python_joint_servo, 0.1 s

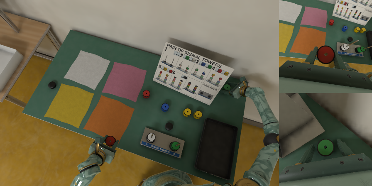R joints 76 64 -74 52 134 -56 -40, 632 -545 847, 60 28 -75, 43 -90 1, 73. L joints 105 80 -73 127 119 -77 31, 478 264 1075, 51 -43 -75, -65 -76 0, 49. Torso joints 252. Base. Camera 342 155 2005, 34 -10 -94, -28 -96 0
right.servo_j([1.322, 1.122, -1.290, 0.912, 2.340, -0.972, -0.706])
right.gripper.move(0.073)
left.servo_j([1.834, 1.396, -1.266, 2.224, 2.070, -1.336, 0.545])
left.gripper.move(0.049)
torso.move(0.252)
base.move(0.000, 0.000, 0.000)

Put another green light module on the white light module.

right.servo_j([1.312, 1.108, -1.287, 0.899, 2.337, -0.961, -0.715])
left.gripper.move(0.044)
